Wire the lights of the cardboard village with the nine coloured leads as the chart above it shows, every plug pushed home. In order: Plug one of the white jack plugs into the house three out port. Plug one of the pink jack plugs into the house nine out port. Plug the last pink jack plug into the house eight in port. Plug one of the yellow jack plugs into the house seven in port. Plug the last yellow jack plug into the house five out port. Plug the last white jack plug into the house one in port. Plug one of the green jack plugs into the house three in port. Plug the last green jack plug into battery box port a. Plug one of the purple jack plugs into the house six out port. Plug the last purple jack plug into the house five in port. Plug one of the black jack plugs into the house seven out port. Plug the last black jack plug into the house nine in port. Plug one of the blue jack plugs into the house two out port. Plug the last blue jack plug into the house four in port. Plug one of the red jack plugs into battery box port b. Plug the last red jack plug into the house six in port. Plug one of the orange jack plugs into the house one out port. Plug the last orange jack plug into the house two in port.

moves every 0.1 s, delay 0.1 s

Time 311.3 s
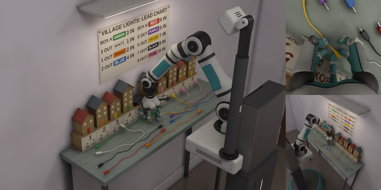C530 R517840767509599508424512436041t500471647i527491647m517523647r483523647l474491647e568704720

R503498500500489500500t500504500i497501500m498497500r502497500l503501500
R502499500t500508500i493502500m496495500r504495500l506503500
R501500500t500510500i490503500m494492500r506492500l509504500
R501501500i489503500m494491500r507491500l510504500
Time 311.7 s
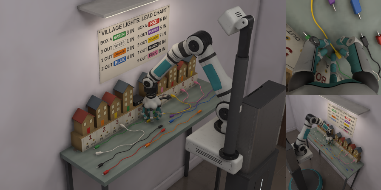C530 R517839767508599509434512426035t500475647i525492647m515521647r484521647l476492647e569703719

R501501500t500507499i494502499m497495499r504495499l506502499
R501500499t500502499m498498499l502500499
R501500498t500504498i495502497m495496496r505496496l505501497
R500500498t500507496i491503494m492492493r508492493l509503494
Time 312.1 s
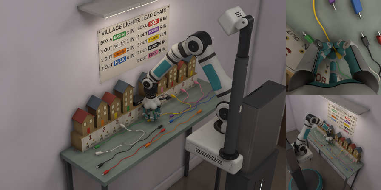C530 R517840766508599509434512426020t500484647i516495647m513514647r488514647l484495646e568703720

Rt500511494i486505492m488488491r511487491l514505492
R500499499m489490493
R500498498t500504498i496501498m492495496r509494496l504501498
R500496499t500494503i508497505m499504503r502504502l492497505
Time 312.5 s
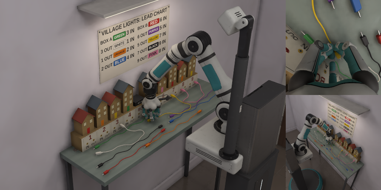C530 R517840766509599509434512426011t500489644i508498642m511509644r488509645l492498642e568703719

R501493499m498504503r502504502
R503489499t500494503m497504502
R505486497t500499501m496502500r504503500
R507483495i501500500m496501499r505502499
